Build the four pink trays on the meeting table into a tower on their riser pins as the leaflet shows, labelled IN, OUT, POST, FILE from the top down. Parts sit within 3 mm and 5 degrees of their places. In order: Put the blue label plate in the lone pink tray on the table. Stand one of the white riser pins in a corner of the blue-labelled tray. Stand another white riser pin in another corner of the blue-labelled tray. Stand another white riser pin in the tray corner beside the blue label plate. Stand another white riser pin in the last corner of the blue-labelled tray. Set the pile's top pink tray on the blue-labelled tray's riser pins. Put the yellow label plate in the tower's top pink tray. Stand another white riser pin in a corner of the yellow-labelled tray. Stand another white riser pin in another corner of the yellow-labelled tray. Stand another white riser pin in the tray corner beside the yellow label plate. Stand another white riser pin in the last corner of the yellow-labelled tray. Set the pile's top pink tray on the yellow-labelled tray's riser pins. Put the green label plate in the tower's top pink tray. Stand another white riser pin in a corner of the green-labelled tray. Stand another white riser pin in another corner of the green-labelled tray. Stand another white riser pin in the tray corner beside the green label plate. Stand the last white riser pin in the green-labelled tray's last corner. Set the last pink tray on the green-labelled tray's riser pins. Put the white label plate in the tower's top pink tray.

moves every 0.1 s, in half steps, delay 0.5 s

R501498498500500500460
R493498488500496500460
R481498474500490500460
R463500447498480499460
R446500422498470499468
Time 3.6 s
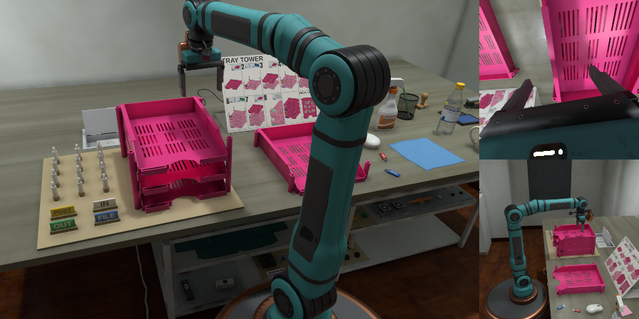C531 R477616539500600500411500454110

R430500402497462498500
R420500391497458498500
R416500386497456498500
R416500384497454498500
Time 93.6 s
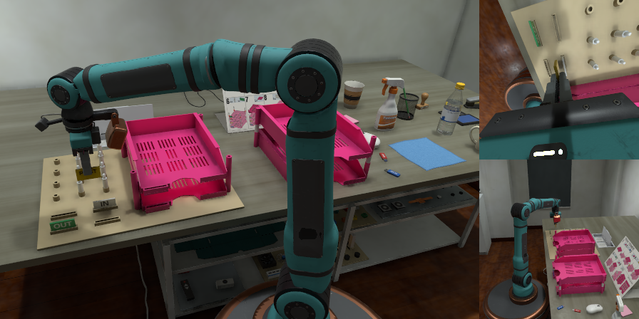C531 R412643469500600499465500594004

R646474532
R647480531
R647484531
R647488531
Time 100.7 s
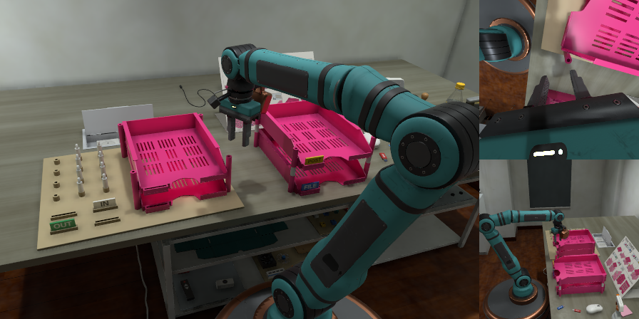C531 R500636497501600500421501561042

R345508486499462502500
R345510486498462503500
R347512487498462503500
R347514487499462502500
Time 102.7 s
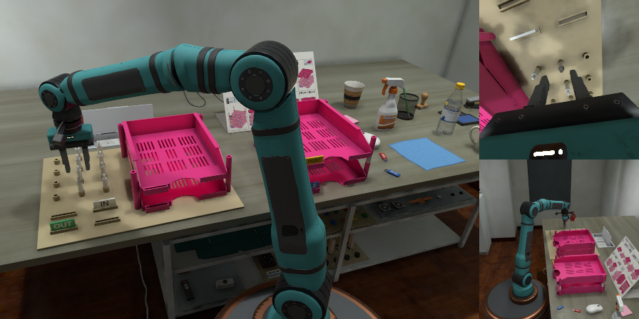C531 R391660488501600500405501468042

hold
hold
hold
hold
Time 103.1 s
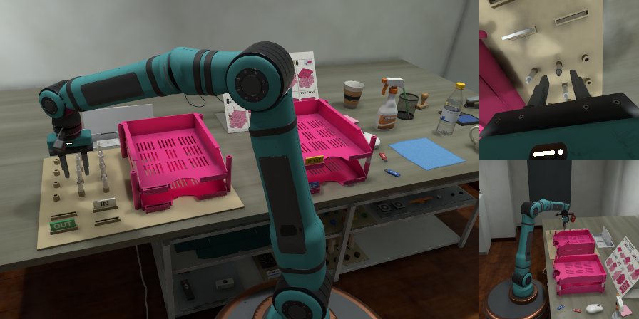C531 R391662488500600500406500467042

R503496499
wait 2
R503512499
R503530499
R504550500
R503560499
R503554499
R503544499
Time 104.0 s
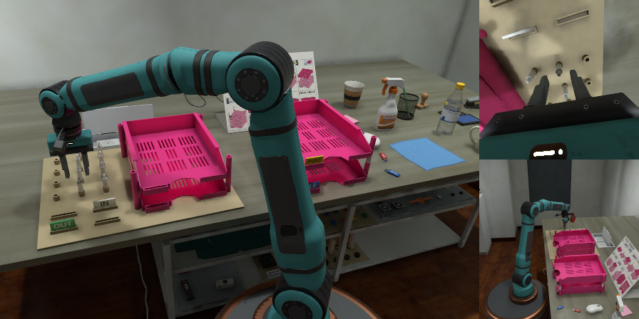C531 R391662488500600500406500466042

R503526499
hold
hold
R503498499500500500460
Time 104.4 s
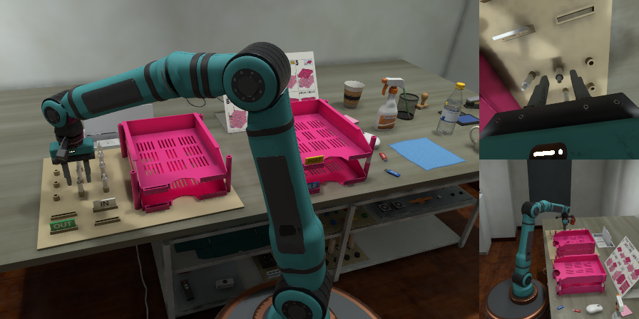C531 R391671488501600500406500466042

R503496499500500500460
R503496499500500500466
hold
hold
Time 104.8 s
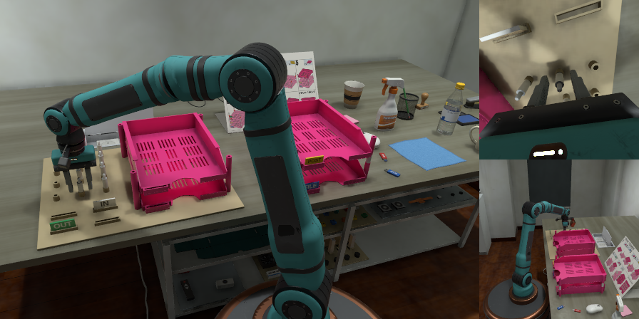C531 R391675488500600500406500466042

hold
R501476498
R503452499
R511414505
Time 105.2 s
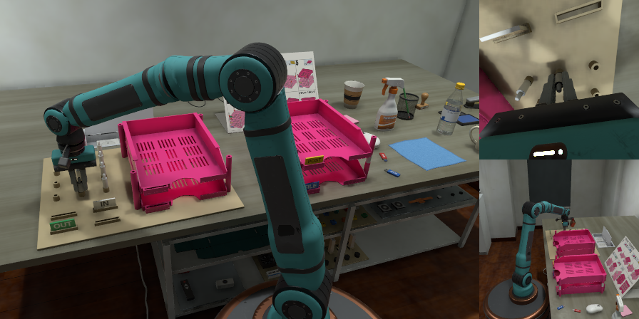C531 R391675488501600500406500466014

R524388511
R544376524
R565376535
R587390546
R603404554500500500500
R616422560
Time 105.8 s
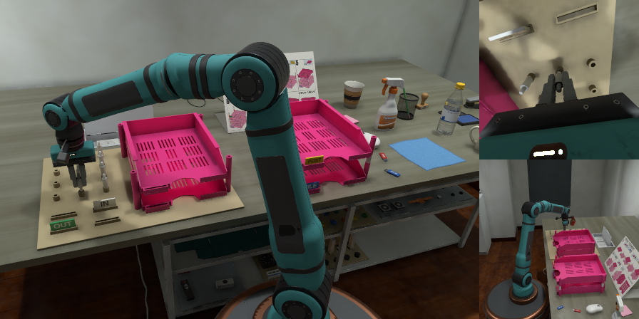C531 R391667489500600500406500466014

R622434565
R629446566
R630454567
R634460570
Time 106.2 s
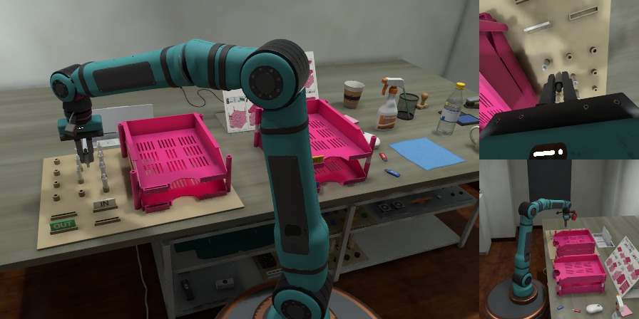C531 R402648494500600500406500466014

R633466571
R634470572
R634474572
R637476572
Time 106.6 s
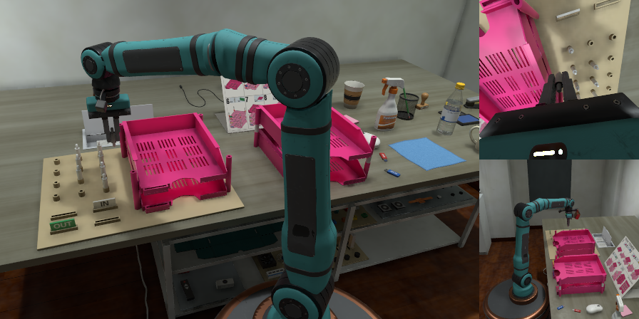C531 R420638505500600499406500466014

R637482572
R637484572
R636486573
R636488573
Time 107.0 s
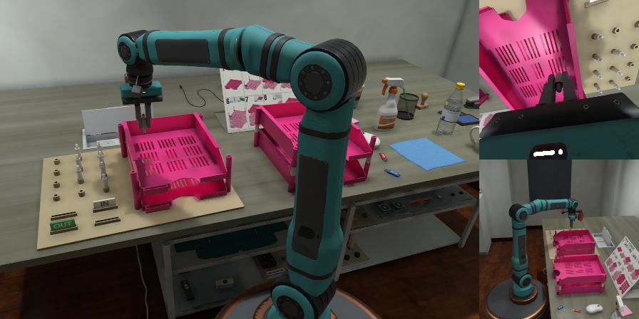C531 R441633516500600499406499467014

R636490573
R636494573
R636494573
R637494572
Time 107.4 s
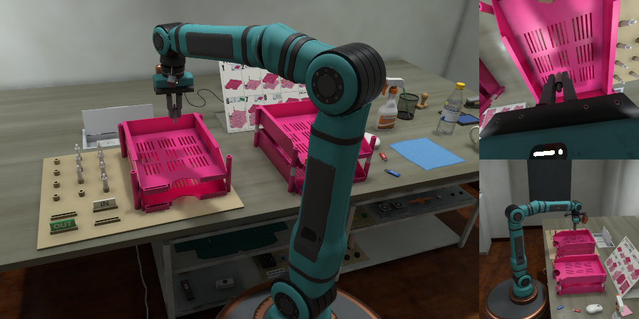C531 R465630530499600499406499467014

R637494572
R637494572
R636494573
R636494573
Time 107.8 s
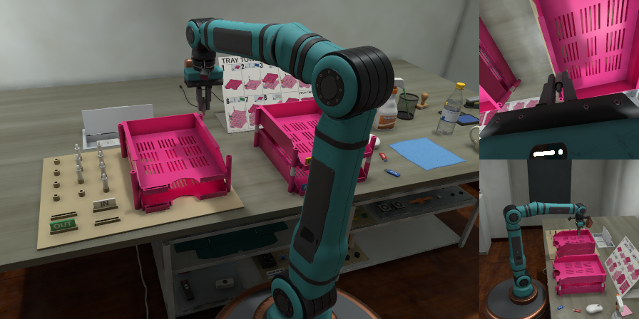C531 R484629540499600499406499467014

R636494573
R636494573
R636494573
R636494573
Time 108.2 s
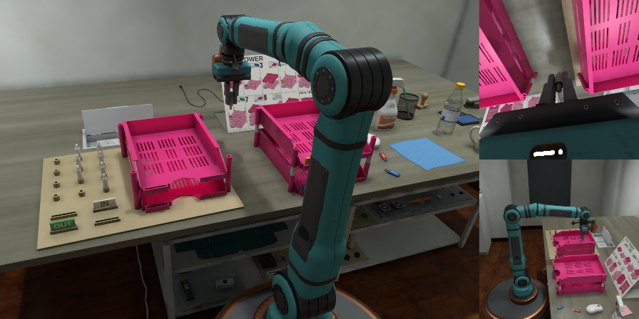C531 R505628552499600499406499467014

R636494573
R636494573
R636494573
R636496573
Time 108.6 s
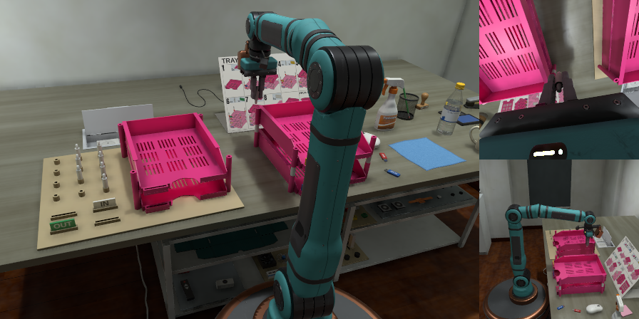C531 R526627564499600499406499467014

R636498573
R636502573
R634506572
R631516570
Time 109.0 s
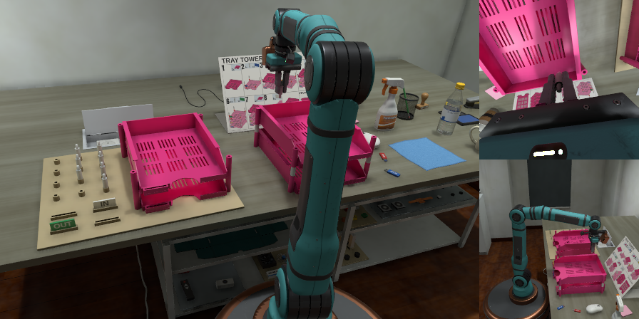C531 R547626575499600499406499467014

R622524565
R593536551
R562540533
R531532515
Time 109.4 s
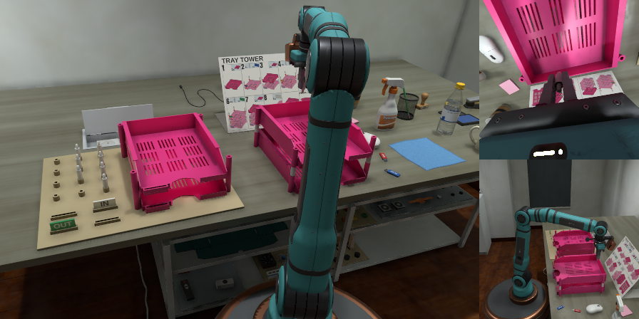C531 R569626587499600499406499467014

hold
hold
hold
hold
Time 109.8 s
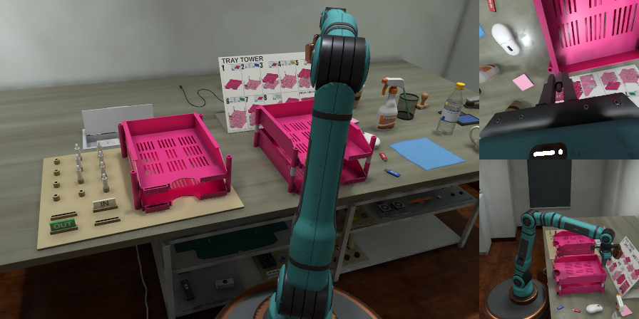C531 R587630597500600499406499466014

R498498499
hold
R497498498
R495498497
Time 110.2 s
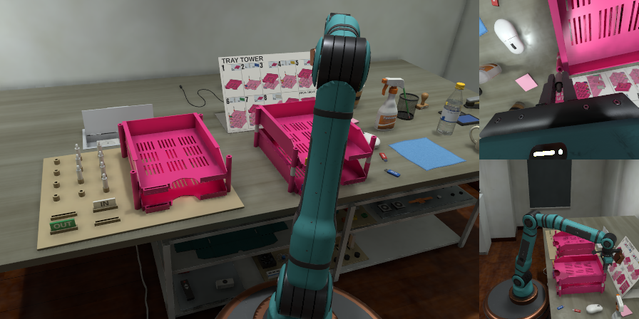C531 R590633599500600500406500466014

hold
hold
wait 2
R499508497
R499518497
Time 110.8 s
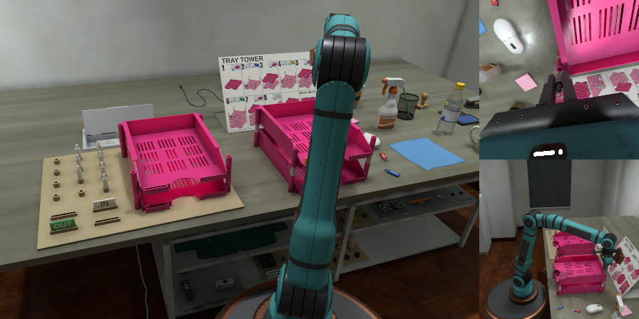C531 R589634599500600500406500466014

R499528497
R499532497
R499530497
R499528497
R499518497
hold
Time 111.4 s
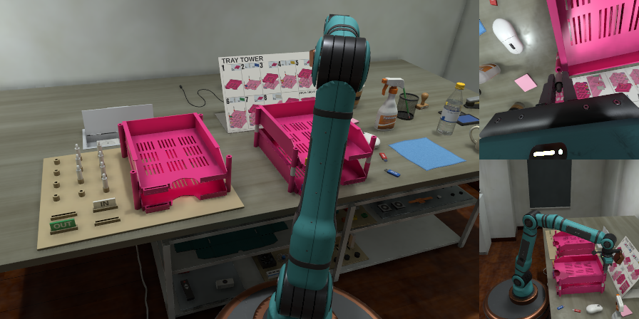C531 R589635599500600500406500466014

hold
hold
hold
hold
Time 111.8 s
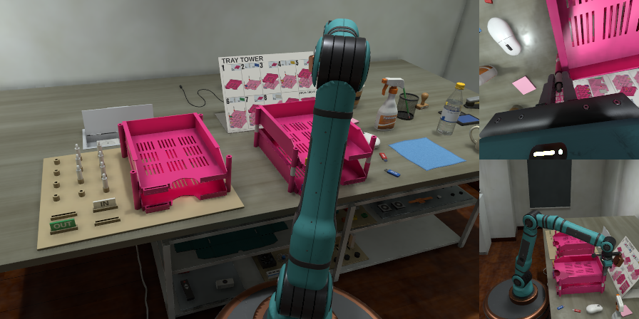C531 R589641599500600500406500466014

R499498497500500500528
hold
hold
hold
R499486497
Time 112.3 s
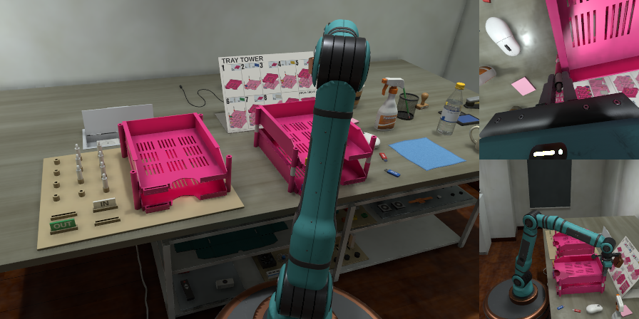C531 R589641599500600500406500466014

R499466497
R490438493
R471412486
R442410472
R408426458
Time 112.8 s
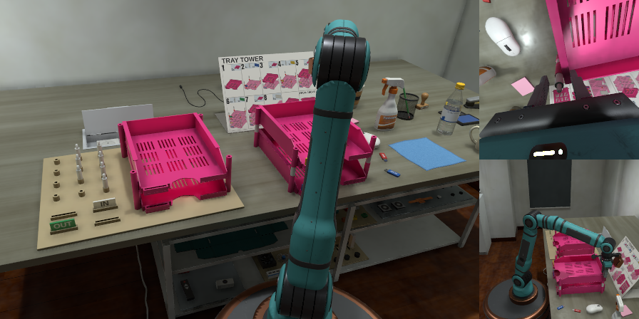C531 R589642599500600499406500466042

R385454445
R370476440
R365490437
R363500436
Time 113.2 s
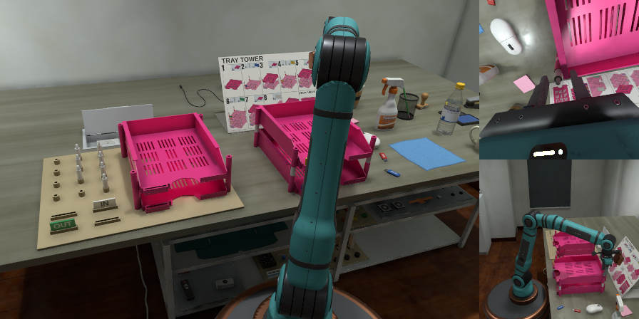C531 R587632598500600499406500466042

R363506436
R363508436
R363510436
R363512436
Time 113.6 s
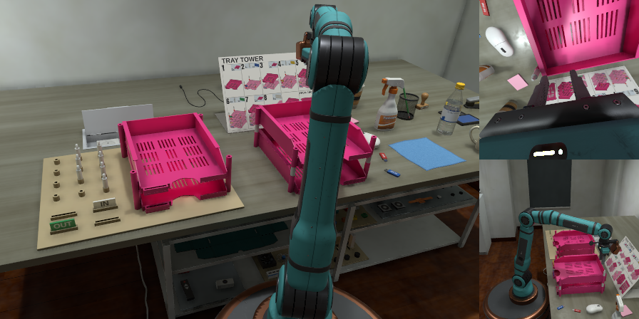C531 R569625590501600500406501466042

R365512437
R363512436
R363512436
R363512436
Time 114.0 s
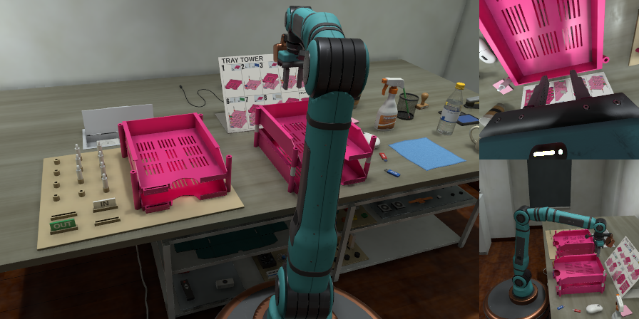C531 R548626580501600500406501466042

R363512436
R364514438
R364512438
R364512438
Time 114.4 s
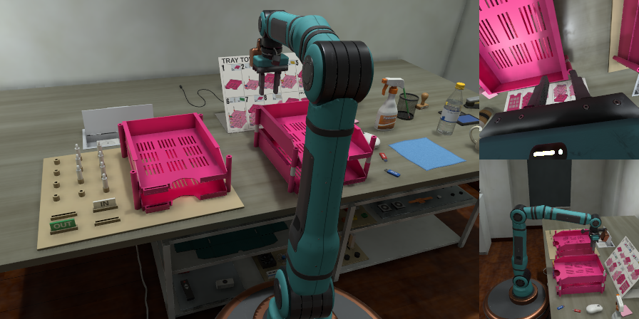C531 R526628570501600500406501466042

R363512436
R363514436
R363514436
R365514437
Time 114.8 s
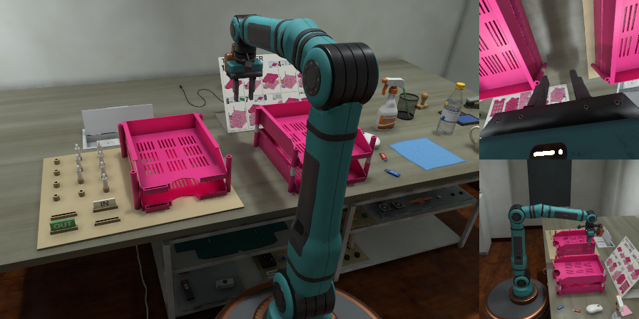C531 R505631560501600500406501466042

R364512438
R364512438
R362514437
R362516437
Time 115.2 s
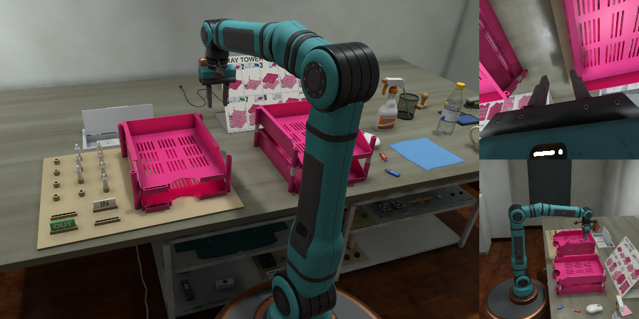C531 R483633550501600500406501466042

R363516436
R364516438
R364516438
R364516438
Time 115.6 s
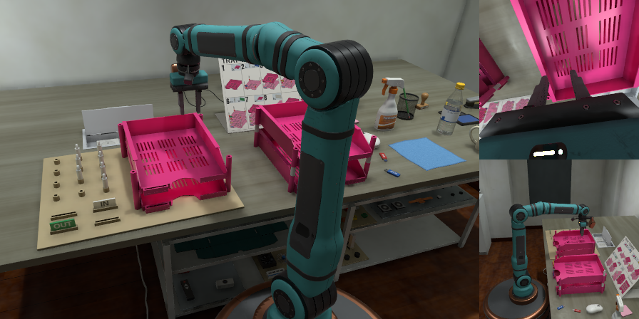C531 R461635540501600500406501466042

R364518438
R364518438
R365520439
R365524439
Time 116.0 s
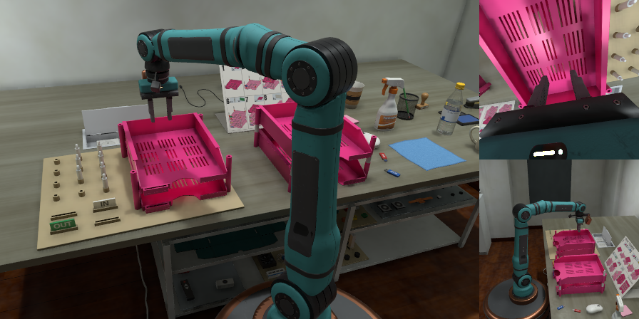C531 R440638530501600500406501466042

R368530439
R370542440
R381558445
R396576452
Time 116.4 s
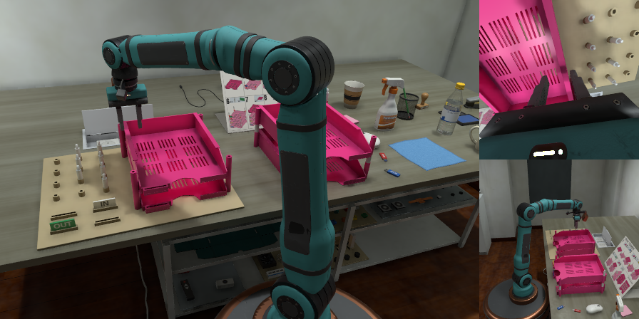C531 R418641520501600500406501466042

R423582465
R452578479
R479558489
R493532496
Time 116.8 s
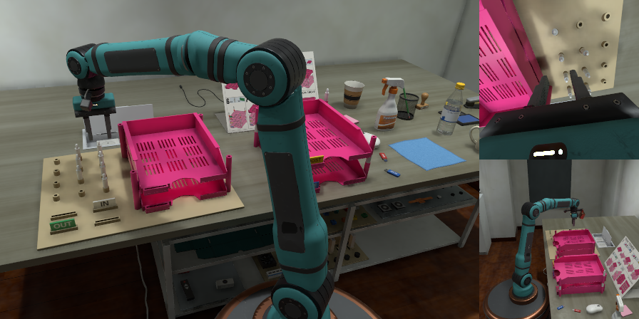C531 R397646510501600500406501466042

hold
hold
hold
hold
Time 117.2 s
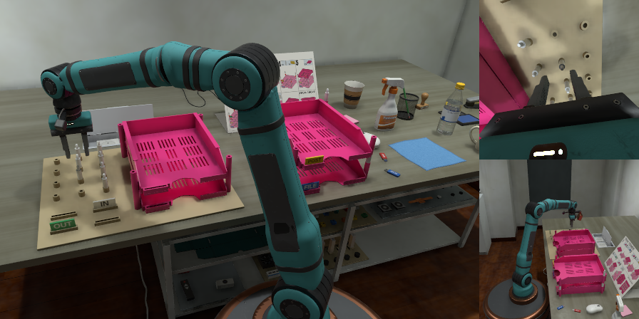C531 R385659505501600500406501466042

hold
hold
R506496499
R507496500
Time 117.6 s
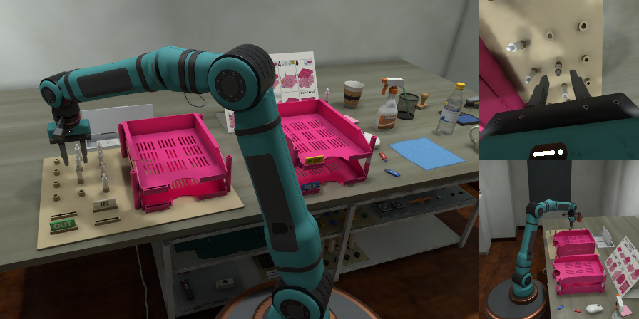C531 R384662504500600500406500466042

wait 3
R503514499
R503532499
R502552501
R502562501
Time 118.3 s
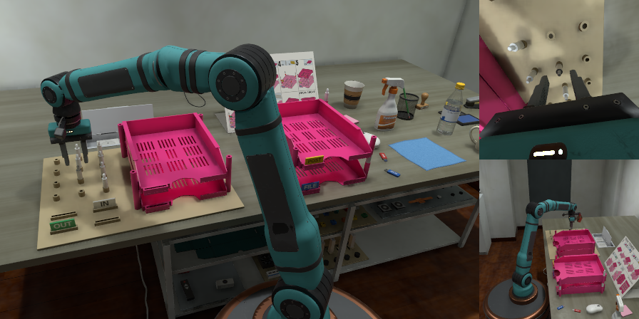C531 R385662505500600500406500466042

R503556499
R501542498
R503524499
R501510498
hold
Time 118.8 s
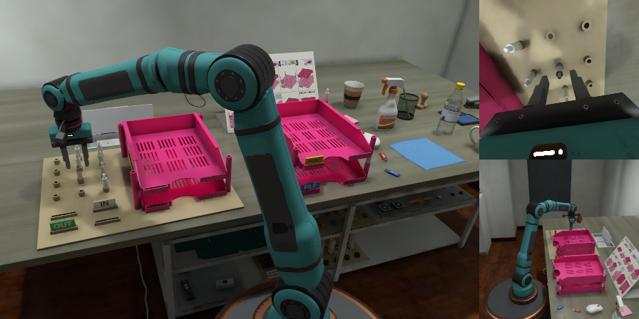C531 R385668505500600500406500466042

R503498499502500501460
R503498499500500500460
R503496499500500500466
hold
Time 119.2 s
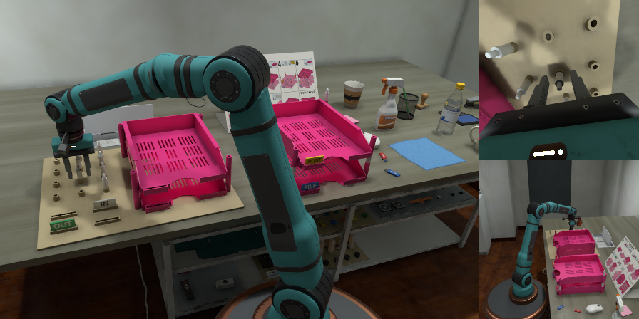C531 R384675505500600500406500466042

hold
hold
R503478499
R503454499
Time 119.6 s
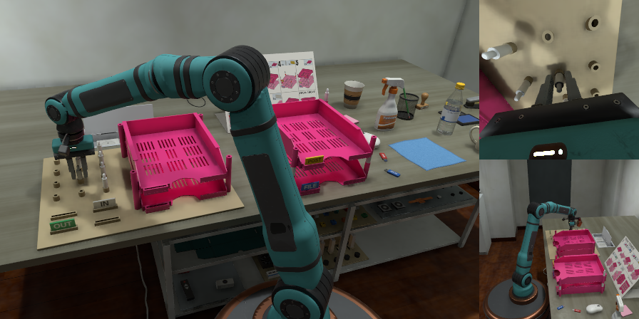C531 R385675505500600500406500466014

R512418500
R525392502
R548380503
R571380505
R594392509
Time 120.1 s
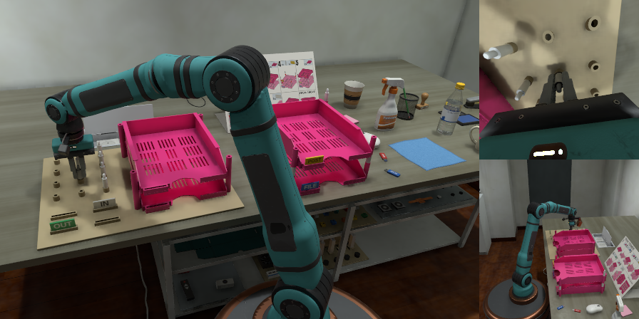C531 R385673505501600500406500466014

R612406511
R626422512
R634432510
R638444511
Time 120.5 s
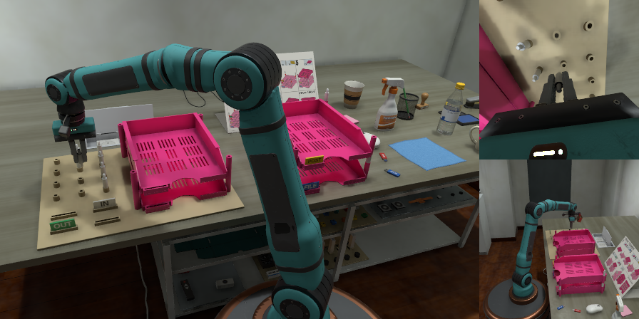C531 R390656505500600500406500467014

R643452511
R644460512
R644464512
R647468512
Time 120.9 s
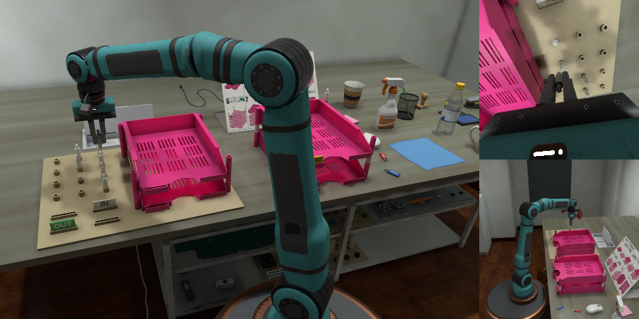C531 R409642507500600500406500467014

R647472512
R649476513
R649478513
R649482513
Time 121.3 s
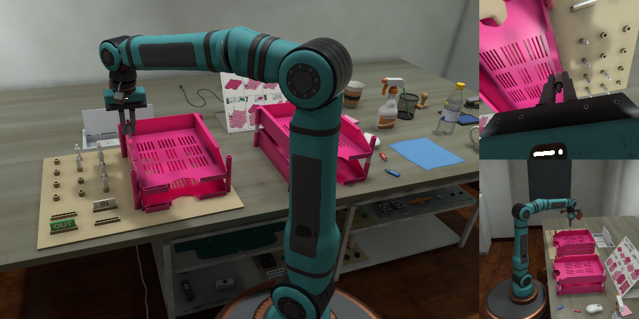C531 R431636509500600500406500466014

R649484513
R649488513
R649488513
R649492513
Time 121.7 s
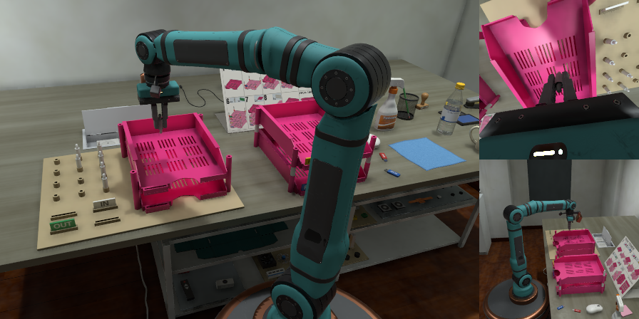C531 R454632512500600499406499467014

R649492513
R649492513
R649492513
R649494513
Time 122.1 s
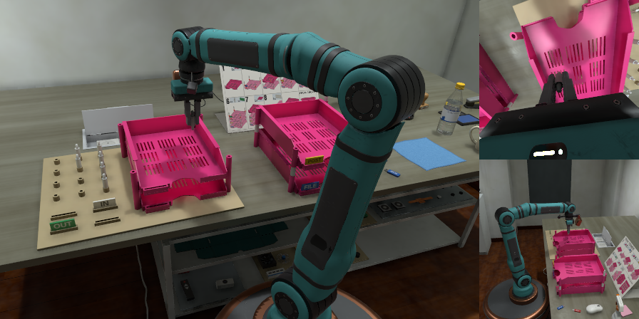C531 R478630514499600499406499467014

R649494513
R649494513
R651492514
R651492514
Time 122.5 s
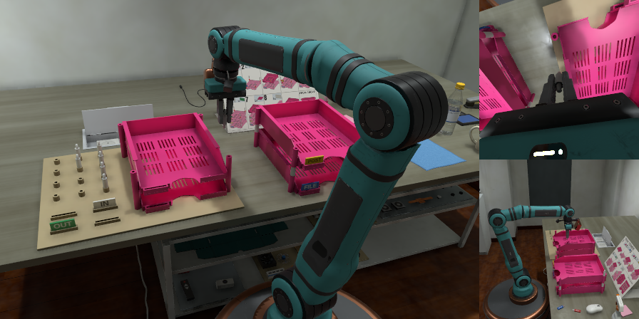C531 R501629516499600499406499467014

R651494514
R650494511
R650494511
R651494514
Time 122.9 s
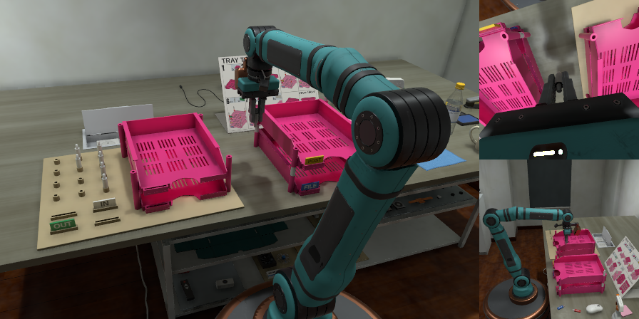C531 R527628519499600499406499467014

R651494514
R651494514
R652494512
R652494512
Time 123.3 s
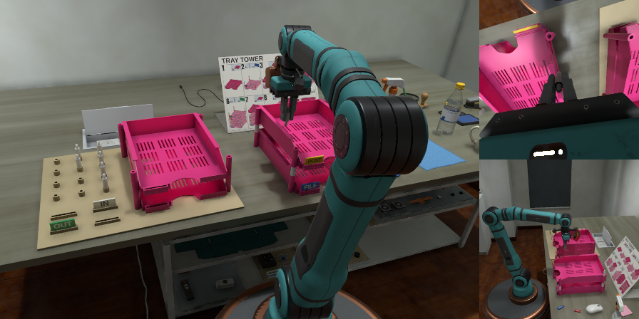C531 R548627521499600500406499466014

R651498514
R651500514
R651506514
R647516512
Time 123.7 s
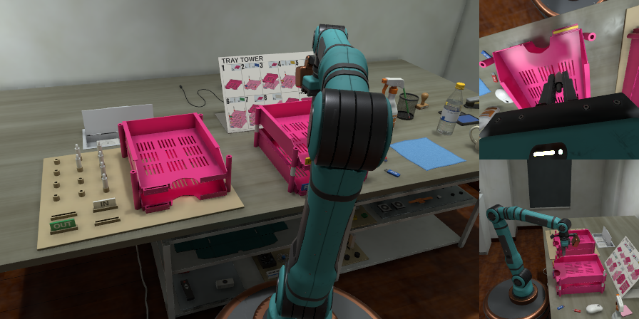C531 R571626523499600500406499467014

R636526511
R604534508
R568540506
R534530503
